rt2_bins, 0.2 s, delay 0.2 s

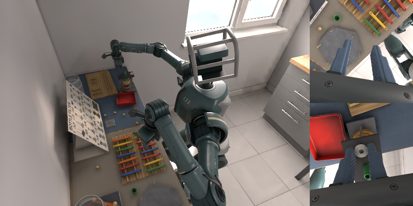R 527 -427 183, 1 -1 -100, 29 -96 1, 21. L 303 287 340, 13 -11 -98, -65 -76 0, 32. Base. Camera 296 734 979, -2 -72 -69, -100 2 2

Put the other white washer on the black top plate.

0 128 128 122 128 128 128 218 128 128 128 128 128 128 180 128 128 128
